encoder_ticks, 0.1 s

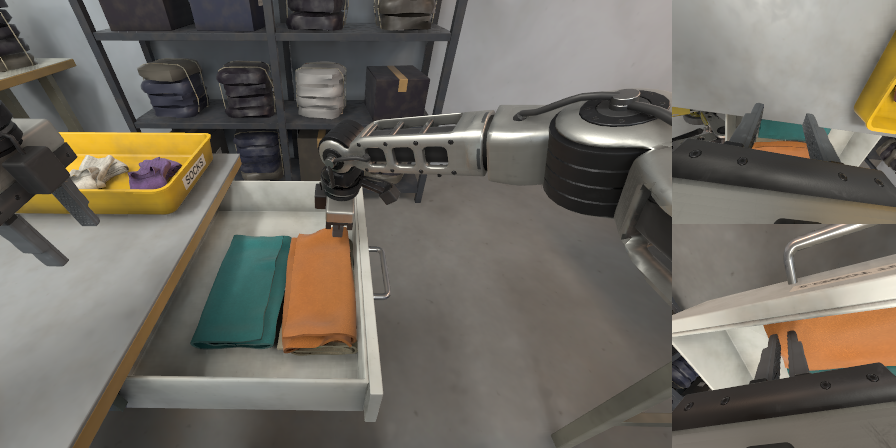R joints 95 5 -112 63 -87 64 -29, 574 -4 687, 24 4 -97, -97 3 -24, 11. L joints 125 73 -109 117 -79 94 -47, 380 318 843, 10 0 -99, 99 -2 10, 52. Torso joints 195. Base. Head 0 40. Camera 125 0 1077, 76 0 -65, 0 -100 0
3127,2103,778,2762,1060,2774,1714,11,3472,2878,806,3383,1154,3118,1508,52,195,0,0,2048,2048,2505

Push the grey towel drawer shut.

3174,2163,791,2830,1112,2774,1703,11,3476,2876,808,3381,1158,3122,1508,52,192,0,0,2048,2047,2504
